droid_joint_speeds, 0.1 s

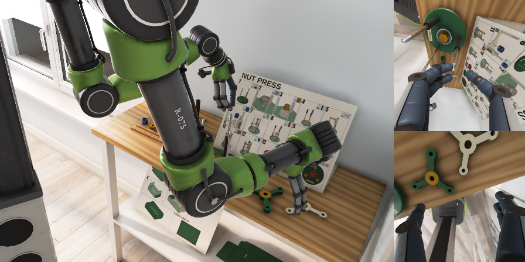R joints 0 12 83 40 -98 88, 531 -147 99, 0 0 -100, 13 -99 0, 126, tips 0 -75 146, 12 74 147, -12 74 147. L joints -2 3 112 -3 -73 -142, 561 160 223, 13 -34 -93, 89 46 -4, 24, tips 0 21 145, 12 -20 147, -12 -20 147. Torso joints 771. Base. Camera -88 -629 770, 47 70 -55, 85 -52 7

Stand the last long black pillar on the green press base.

[0.00, 0.00, 0.00, 0.00, 0.00, 0.00, 0.00, 0.000, 0.000, 0.000, 0.000, 0.000, 0.000, 0.000, 0.000, 0.000, 0.27, 0.15, -0.21, -0.37, -0.10, 0.08, 0.81, 0.000, 0.000, 0.000, 0.000, 0.000, 0.000, 0.000, 0.000, 0.000, 0.000, 0.000, 0.000, 0.00]
